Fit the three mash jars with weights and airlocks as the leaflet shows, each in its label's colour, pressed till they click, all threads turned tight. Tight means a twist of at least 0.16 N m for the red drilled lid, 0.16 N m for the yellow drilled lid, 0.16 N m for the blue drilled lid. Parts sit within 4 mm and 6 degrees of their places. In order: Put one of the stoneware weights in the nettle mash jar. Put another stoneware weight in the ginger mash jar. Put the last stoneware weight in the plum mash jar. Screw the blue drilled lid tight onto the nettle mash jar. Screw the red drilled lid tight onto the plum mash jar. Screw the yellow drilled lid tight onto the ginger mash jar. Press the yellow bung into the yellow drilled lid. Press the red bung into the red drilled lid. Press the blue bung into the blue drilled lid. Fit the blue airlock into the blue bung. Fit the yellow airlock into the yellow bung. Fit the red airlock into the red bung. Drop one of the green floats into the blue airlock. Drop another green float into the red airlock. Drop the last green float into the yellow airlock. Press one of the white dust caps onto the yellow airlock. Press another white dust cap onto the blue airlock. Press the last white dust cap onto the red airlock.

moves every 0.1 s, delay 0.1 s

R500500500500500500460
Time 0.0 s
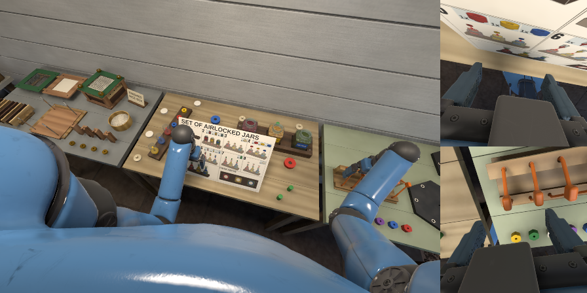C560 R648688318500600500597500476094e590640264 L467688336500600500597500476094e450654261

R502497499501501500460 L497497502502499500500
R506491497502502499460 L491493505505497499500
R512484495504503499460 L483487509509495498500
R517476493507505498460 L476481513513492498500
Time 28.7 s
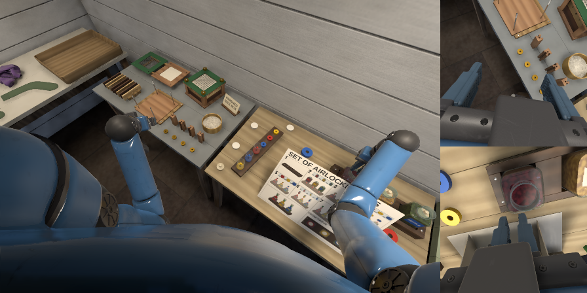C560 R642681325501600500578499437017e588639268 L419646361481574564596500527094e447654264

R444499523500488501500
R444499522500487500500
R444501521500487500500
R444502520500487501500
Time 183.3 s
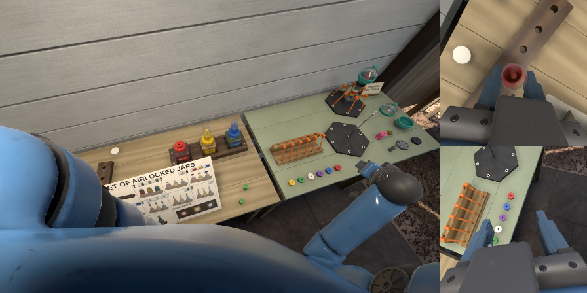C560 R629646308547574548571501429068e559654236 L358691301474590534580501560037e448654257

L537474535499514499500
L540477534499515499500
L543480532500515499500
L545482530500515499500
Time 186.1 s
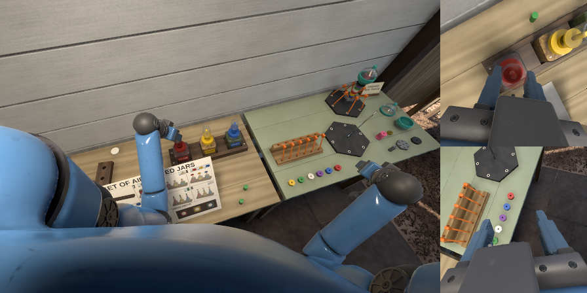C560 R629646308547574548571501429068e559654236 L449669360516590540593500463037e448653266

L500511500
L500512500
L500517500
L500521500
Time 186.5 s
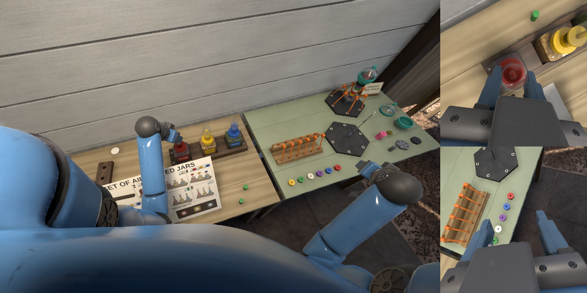C560 R629646309546574548571502429068e559654237 L449672361516590542593500463037e448654265

L499522501
hold
hold
L500521501
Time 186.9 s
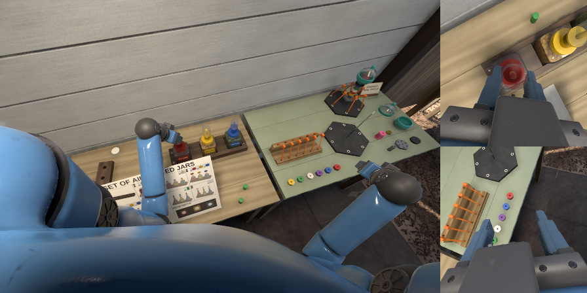C559 R629646309546574548571502429068e558654238 L449672362516589544593501464037e448654265

L500514501
L499507501
L499503500
L500500500
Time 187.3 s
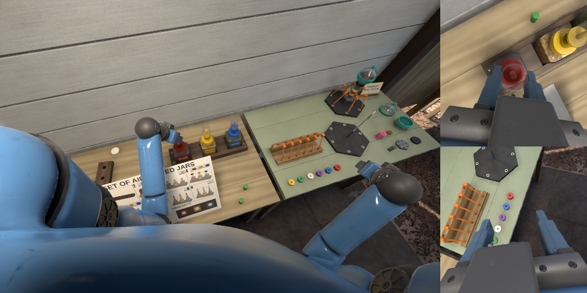C560 R629646308546574548571502429068e559654236 L449672360517589542593500463037e448654264

L500499499
hold
hold
L499499499498500501500
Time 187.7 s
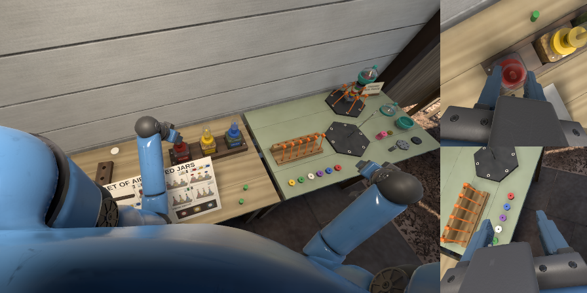C560 R629646308547574548571501429068e559654236 L450672360516590541593500463037e448654264

hold
hold
L499499499499500500512
hold
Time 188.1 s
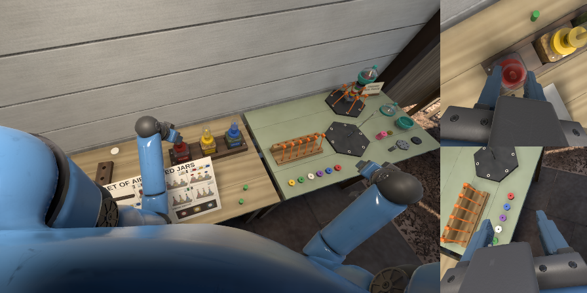C560 R629646308547574548571501429068e559654236 L450672360516590541593500463037e448654264

hold
hold
L501499500
L501493500
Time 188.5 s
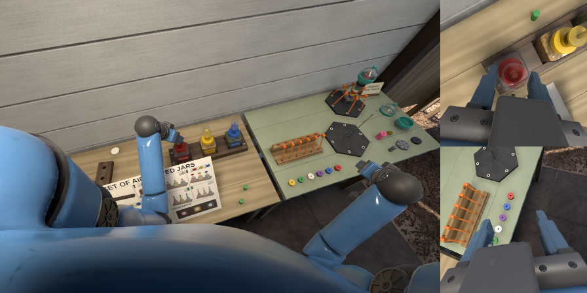C560 R629646308547574548571501429068e559654236 L449672360516590540593500464049e448654265

L501486501
L503479505499502501500
L506475512498505501500
L514482526495509502500
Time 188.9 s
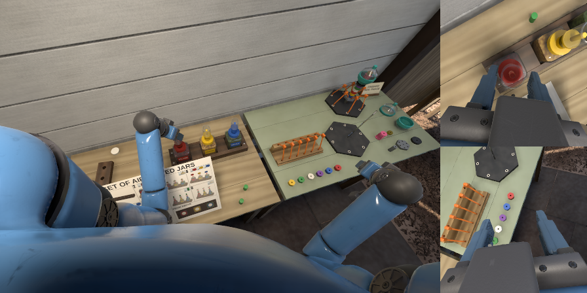C560 R629646308547574548571501429068e559654236 L450666361516590540593500462049e448653269

L521494540493513503500
L524504546493515504500
L524512544494516504500
L523522539496516503500
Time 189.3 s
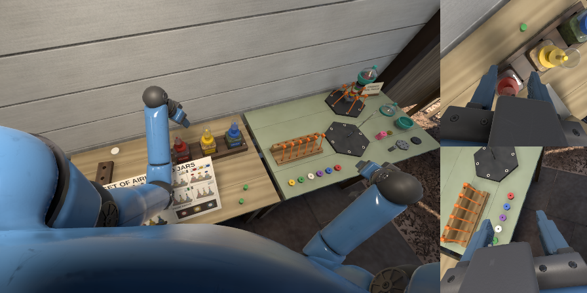C560 R629646308547574548571501429068e559654236 L458662376518594528584500446049e449647291

L520532534497515502500
L518540526499514502500
L517545520500514501500
L517549515500513501500
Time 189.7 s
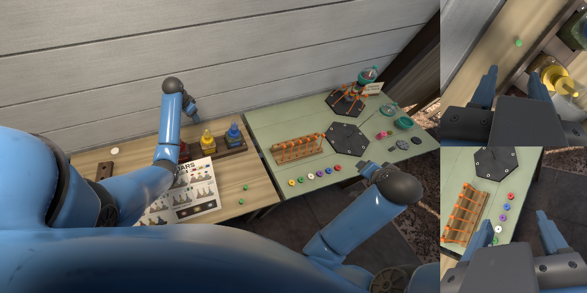C560 R629646308547574548571501429068e559654236 L468675392519596518570500428049e452640304

L517549511500512501500
L517546506500511501500
L515541503500509501500
L511532500500507501500
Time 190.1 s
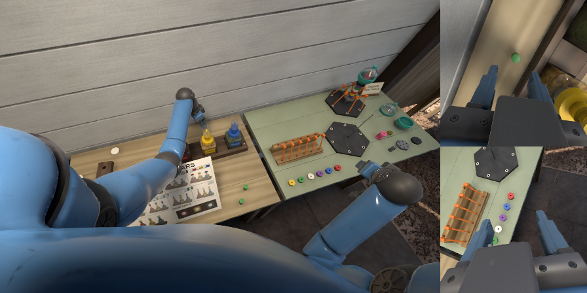C560 R629646308547574548571501429068e559654236 L475696397521597513555499416049e455636310

L507522499500505501500
L503511500
hold
L500500499
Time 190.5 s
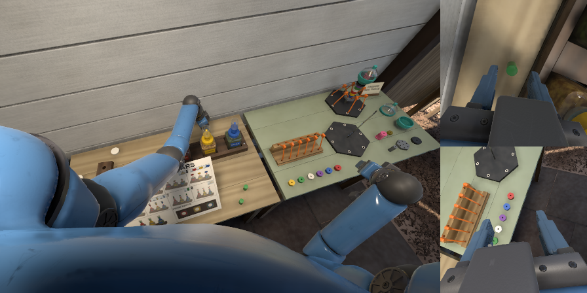C560 R629646308547574548571501429068e559654236 L479706397520597511548500412049e457634313

hold
L500501500500500499490
L500507501
L501512502
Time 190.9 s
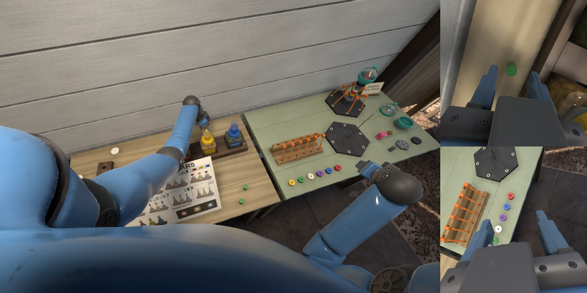C560 R629646308547574548571501429068e559654236 L479707397521597511548500412049e457634313

L501515501
L500516501
L500513500
L500507500501500499500
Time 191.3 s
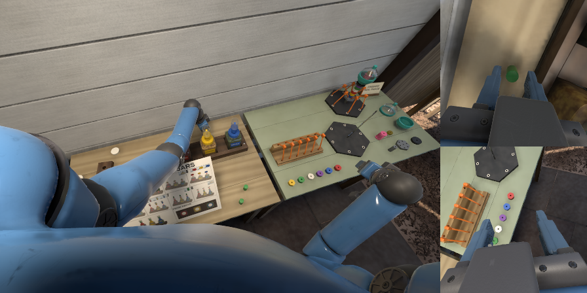C560 R629646308547574548571501429068e559654236 L480713398521597511548499412039e457632316

L500503500
L499501499500500500500
hold
hold
